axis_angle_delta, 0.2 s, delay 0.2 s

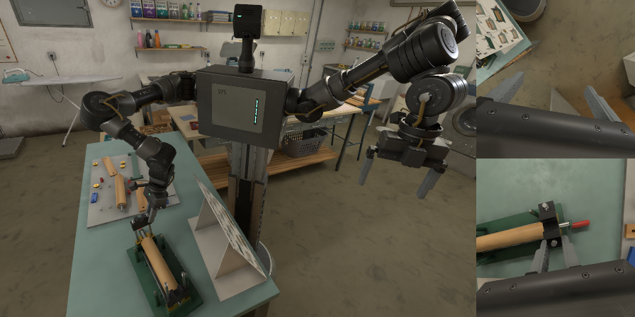R 440 -231 985, 30 -19 -94, -53 -85 0, 23. L 427 486 1357, 0 0 -100, 0 100 0, 110. Base. Camera 946 292 1668, -81 -28 -52, -35 94 5

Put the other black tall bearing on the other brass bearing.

right position: -0.1 -0.1 -5.9; rotation: 0.30 -0.96 0.02 0.3; gripper: 1.0
left position: 0.0 0.0 0.0
base: 0.0 0.0 0.0
